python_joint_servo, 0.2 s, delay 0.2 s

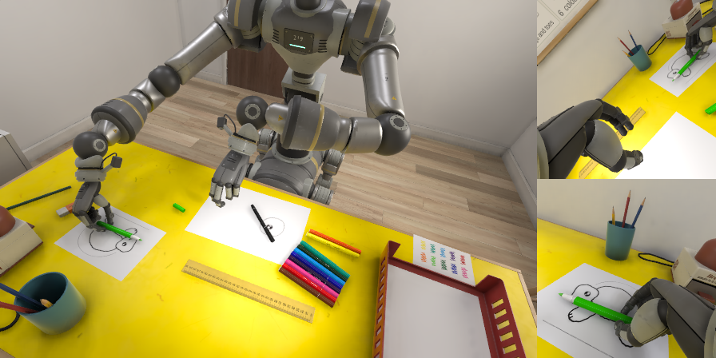R joints 71 35 -43 53 -106 45 -173, 795 -285 750, 0 44 -90, 100 -6 -3, 1, tips 14 30 102, 14 51 103, 5 36 59, -8 34 52, -18 33 48. L joints 92 23 -78 101 35 -83 70, 671 -10 869, 0 0 -100, -100 9 0, 30, tips 13 -18 105, 20 -61 105, 6 -60 105, -8 -34 56, -18 -33 50. Torso joints 166. Camera 1059 207 1330, -71 -21 -67, -36 93 9
right.servo_j([1.247, 0.616, -0.742, 0.917, -1.845, 0.781, -3.015])
right.gripper.move(0.001)
right.move_thumb(0.014, 0.030, 0.102)
right.move_index(0.014, 0.051, 0.103)
right.move_middle(0.005, 0.036, 0.059)
right.move_ring(-0.008, 0.034, 0.052)
right.move_little(-0.018, 0.033, 0.048)
left.servo_j([1.600, 0.402, -1.361, 1.765, 0.615, -1.456, 1.218])
left.gripper.move(0.030)
left.move_thumb(0.013, -0.018, 0.105)
left.move_index(0.020, -0.061, 0.105)
left.move_middle(0.006, -0.060, 0.105)
left.move_ring(-0.008, -0.034, 0.056)
left.move_little(-0.018, -0.033, 0.050)
torso.move(0.166)

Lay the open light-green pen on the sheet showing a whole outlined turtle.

right.servo_j([1.250, 0.638, -0.747, 0.962, -1.858, 0.799, -2.975])
right.gripper.move(0.022)
right.move_thumb(0.012, 0.017, 0.104)
right.move_index(0.012, 0.065, 0.105)
right.move_middle(0.005, 0.036, 0.063)
right.move_ring(-0.008, 0.034, 0.055)
right.move_little(-0.018, 0.033, 0.049)
left.servo_j([1.600, 0.403, -1.361, 1.767, 0.615, -1.457, 1.219])
left.move_middle(0.006, -0.061, 0.106)
